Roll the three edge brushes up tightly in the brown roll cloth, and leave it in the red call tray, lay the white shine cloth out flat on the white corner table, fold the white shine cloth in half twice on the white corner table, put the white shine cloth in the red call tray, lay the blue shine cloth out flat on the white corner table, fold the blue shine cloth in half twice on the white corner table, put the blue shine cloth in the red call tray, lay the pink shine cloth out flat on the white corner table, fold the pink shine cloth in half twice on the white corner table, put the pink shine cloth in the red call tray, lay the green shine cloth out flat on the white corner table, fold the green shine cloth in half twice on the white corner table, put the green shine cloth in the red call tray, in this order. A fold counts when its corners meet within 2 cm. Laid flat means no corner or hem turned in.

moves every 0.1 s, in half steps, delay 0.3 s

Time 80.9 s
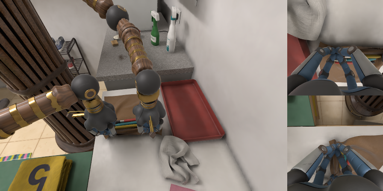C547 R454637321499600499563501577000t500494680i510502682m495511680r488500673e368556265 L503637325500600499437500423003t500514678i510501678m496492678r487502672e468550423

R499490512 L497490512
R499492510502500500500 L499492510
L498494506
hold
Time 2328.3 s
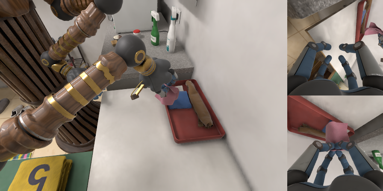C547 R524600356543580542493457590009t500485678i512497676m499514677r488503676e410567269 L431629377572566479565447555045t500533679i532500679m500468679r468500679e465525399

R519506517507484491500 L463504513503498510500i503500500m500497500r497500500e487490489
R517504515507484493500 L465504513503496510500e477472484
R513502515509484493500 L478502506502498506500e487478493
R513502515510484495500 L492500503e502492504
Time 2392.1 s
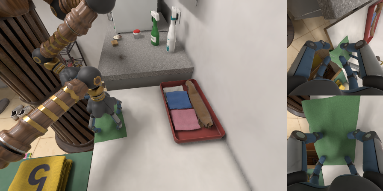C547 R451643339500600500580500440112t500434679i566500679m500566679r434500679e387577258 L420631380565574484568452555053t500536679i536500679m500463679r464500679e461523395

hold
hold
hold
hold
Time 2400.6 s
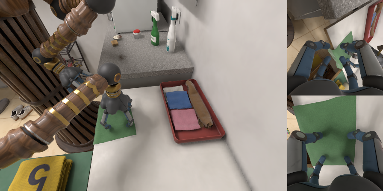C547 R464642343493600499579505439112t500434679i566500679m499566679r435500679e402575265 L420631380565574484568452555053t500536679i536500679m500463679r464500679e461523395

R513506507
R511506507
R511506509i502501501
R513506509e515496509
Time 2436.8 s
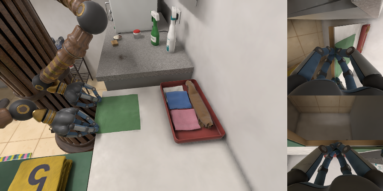C547 R433644328570571509541449576000t500491680i513499682m498511682r486503681e313559255 L428644375579561508536444575002t500510677i511498677m501488677r489501678e453537385

hold
Rm501465475
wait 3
R502492502 L502492504498500504500e510484505
R504486502500502502500 L506484506497500508500e523472514
R506480504500502504500 L510480505497500514500e534464525
R510476503498502504500t500524485 L514476505499500516500
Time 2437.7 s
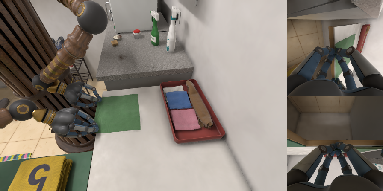C547 R433644328570571509541449576000t500492680i513499682m499511681r487504682e313559254 L428644375578562508536444575002t500510677i511498677m501488677r489501678e453536385

R510474503496502506500t500522486i466501477m501468478r535496477 L516476505499500518500
R510474503496502506500t500519489i470501481m501472482r530496482e547472480 L516474505497500518500
R514474503497502510500t500516490i474501484m501476485r526496484e560464477 L520474504499498518500
R520474502497500514500t500515492i476501486m501478487r524496486e574458478 L522474504500498520500
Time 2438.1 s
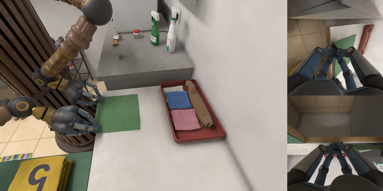C547 R435640328568573508544451575000t500492680i513499682m499511681r487504682e319555252 L430640375571570507542450576002t500510677i511498677m501488677r489501678e462528392

R526474504497500518500t500516490i474501484m501476485r526496484e590448477 L527474506500498520500
R529474506498500520500t500515491i476501485m501478486r524496486e599438478 L527476506502498520500
R524476504497500518500t500517490i473501484m501475485r526496484e589440487 L523478506501498516500
R518482503499500512500t500519489i471501482m501472483r529496482e562452493 L516484505501498512500
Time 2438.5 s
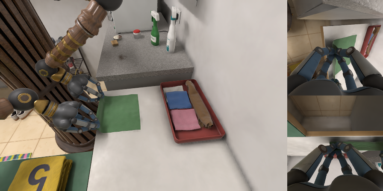C547 R438635328561579506548456576000t500492681i513499682m499511682r487504682e335546247 L435635376560579507548457576002t500510677i511498677m501488677r489501678e472519404

R508490503498500506500t500521487i468501479m501470480r532496479e536474497 L508490503
Rt500522485i465501476m501467477r535496476e514492499 L500496502500500502500
R498498500500500500500t500521487i467501478m501469479r533496479
Rt500515491i476501485m501478486r524496486
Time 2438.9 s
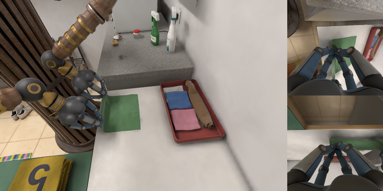C547 R443631329552585506553463576000t500492681i513499682m499511682r487504682e349537245 L439631376551585509551461577002t500510677i511498677m501488677r489501678e478513413

Rt500514492i477501486m501479487r523496487
Rt500518490i472501483m501474484r528496483
Rt500520488i469501480m501471481r531496480e484524503
Rt500522486i466501478m501468479r533496478e468546507
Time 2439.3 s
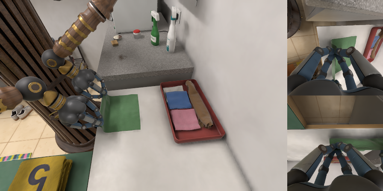C547 R443631328551586506553463576000t500492680i513499682m499511682r487504682e349537245 L439631376551586508552462577002t500510677i511498677m501489677r489501678e478513413

Rt500516491i474501485m501476486r526496485e463558511
Rt500513493i478501488m501480489r522496488e463560513
Re465560515
Rm501479488e465560519
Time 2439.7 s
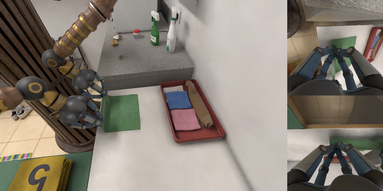C547 R443631329551586506553463576000t500492681i513499682m499511682r487504682e344545246 L439631376551586508552462577002t500510677i511498677m501489677r489501678e478513413

Rt500514492i477501488m501479489e466560521
Re468562525
Re470560524
Re481540520
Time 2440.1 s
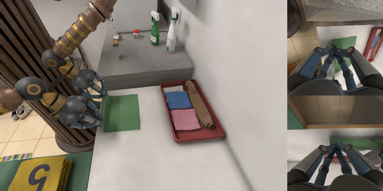C547 R443631329551586506553463576000t500492681i513499683m499511682r487504682e336558250 L439631376551586508552462577002t500510677i511498677m501489677r489501678e478513413

Rm501478488
hold
hold
hold
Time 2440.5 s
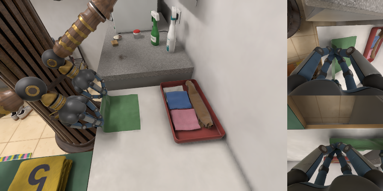C547 R443631329551586506553463576000t500492681i513499683m499511683r487504682e331567254 L439631376551586508552462577002t500510677i511498677m501489677r489501678e478513413

Rt500515491i475501486m501478487r524496487 Le504508506
Rt500514492i476501487m501479488r523496488 Le514532519
Le518552529
Le520556530
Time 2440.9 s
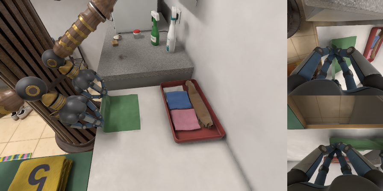C547 R443631329551586506553463576000t500492681i513499683m499511683r487503682e331567254 L439631376551586508552462577002t500510677i511498677m501489677r489501678e478514414

Le517556531
Rt500515491i475501486m501478487r524497486 Le512558529
Rt500514492i477501487m501479488r523497487 Le508566529
Rt500516490i474501485m501476486r525497485 Le509564531
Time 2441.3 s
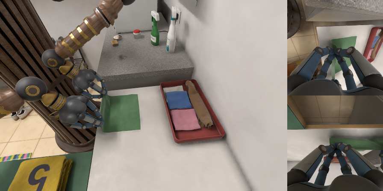C547 R443631329551586506553463576000t500491681i513499683m499511683r487503683e331567254 L439631376551586509552462577002t500510677i511498677m501489677r489501678e482525420

Rt500515491i475501486m501478487r524497486 Le504546522
Rt500518490i472501484m501474485r527497484
Rt500515491i475501486m501477487r524497486
Rt500517490i472501484m501474485r527497484
